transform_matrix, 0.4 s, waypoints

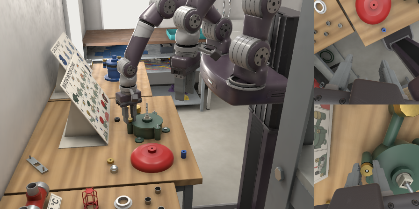R 461 -8 928, 0 0 -100, -90 -43 0, 25. L 291 279 1160, 1 -1 -100, -62 -78 0, 54. Base. Camera 472 1157 1545, -10 -90 -43, -99 11 -1
right matrix: 0.429 -0.903 -0.001 0.461 -0.903 -0.429 -0.004 -0.008 0.003 0.002 -1.000 0.928; gripper: 0.025
left matrix: 0.785 -0.620 0.006 0.291 -0.619 -0.785 -0.010 0.279 0.010 0.004 -1.000 1.160; gripper: 0.054
base: 0.000 0.000 0.000

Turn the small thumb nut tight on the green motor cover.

right matrix: 0.000 -1.000 -0.001 0.461 -1.000 0.000 0.000 -0.008 0.000 0.001 -1.000 0.928; gripper: 0.000
left matrix: 0.785 -0.620 0.005 0.291 -0.620 -0.785 -0.008 0.279 0.009 0.004 -1.000 1.160
